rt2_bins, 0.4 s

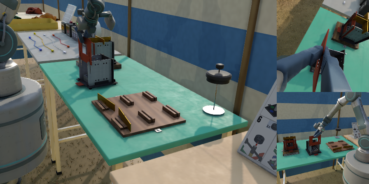R 384 422 1083, -16 60 -78, 96 27 1, 2. Camera 194 -995 1369, 30 88 -37, 95 -32 3

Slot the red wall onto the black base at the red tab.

0 128 128 97 128 128 128 255
